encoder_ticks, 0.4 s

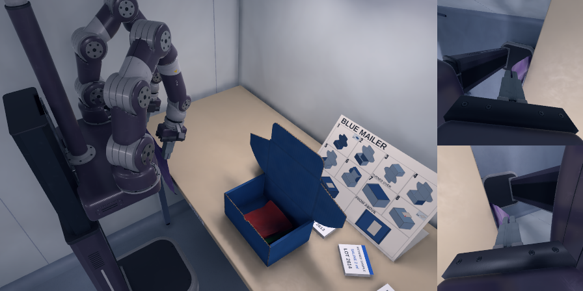R joints -36 15 30 120 22 34 -74, 209 -24 161, -36 -1 -93, -93 0 36, 2. L joints 3 12 30 131 -2 29 -91, 208 202 161, -37 0 -93, 93 0 -37, 2. Torso joints 809. Base. Camera -65 -870 951, 38 65 -66, 85 -53 -3
1639,2223,2390,3409,2293,2440,1203,2,2085,2180,2389,3542,2022,2378,1012,2,809,0,0,2048

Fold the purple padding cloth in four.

1679,2388,2398,3306,2316,2400,1131,0,2078,2344,2432,3407,2017,2329,1024,0,807,0,0,2048
